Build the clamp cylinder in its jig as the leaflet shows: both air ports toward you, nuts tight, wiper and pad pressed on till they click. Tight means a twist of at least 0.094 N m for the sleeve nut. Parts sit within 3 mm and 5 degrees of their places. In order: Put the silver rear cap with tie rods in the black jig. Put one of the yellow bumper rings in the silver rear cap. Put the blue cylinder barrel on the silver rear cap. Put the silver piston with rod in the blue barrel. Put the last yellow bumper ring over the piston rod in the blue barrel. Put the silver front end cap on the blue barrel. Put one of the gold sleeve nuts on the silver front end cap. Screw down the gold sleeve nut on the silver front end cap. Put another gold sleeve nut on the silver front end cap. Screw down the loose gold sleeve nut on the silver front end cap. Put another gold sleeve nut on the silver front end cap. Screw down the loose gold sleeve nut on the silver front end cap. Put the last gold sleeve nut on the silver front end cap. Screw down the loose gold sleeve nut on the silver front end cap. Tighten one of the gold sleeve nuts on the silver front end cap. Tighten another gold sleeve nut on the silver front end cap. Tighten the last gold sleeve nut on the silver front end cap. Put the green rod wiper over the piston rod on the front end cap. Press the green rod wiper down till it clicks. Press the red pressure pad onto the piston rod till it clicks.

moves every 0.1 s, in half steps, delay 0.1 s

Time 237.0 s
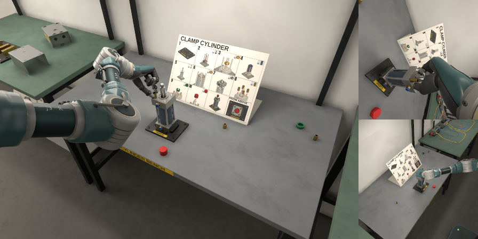C542 R468644448549586485531499595006t516531625i516559624m507545563r490542556l478542551e457596354

R498502486498392502500
R498500490498404502500t499498500m500500502r500500502l500499501
R498500492500414502500t500499500i499501501m500499505r500500504
R498500492500424502500i499502501m500499504r500499503l501498505
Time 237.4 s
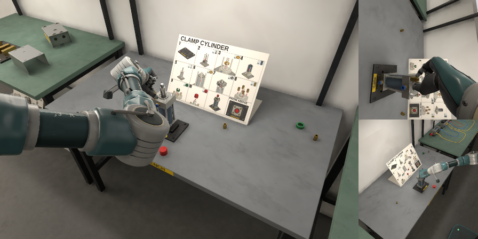C542 R468645447547585523456500590009t515529625i516562625m507544565r490542558l478541552e476588337

R502500492500436502500m499499506r500499506l500500504
R504498494500446502500m499500505l500499503
R504498496500452502500m500500505r500500504l500500502
R502496498500452500500m500500502
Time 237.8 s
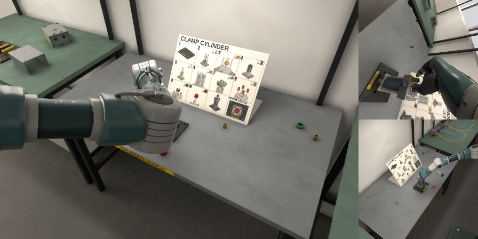C542 R468645447536585538427500568009t515529625i515564625m506543571r490540564l478540556e482579336

R500498498500446500500m500500502r500500502l501500502
R500498498500438500500e470542518
R500498498500436502500
R498498496500454502500l500500501
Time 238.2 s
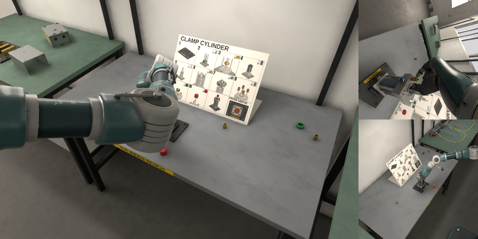C542 R469645447516585550405500531009t515529625i515564625m506543573r490541566l479539559e478583340

hold
hold
hold
hold
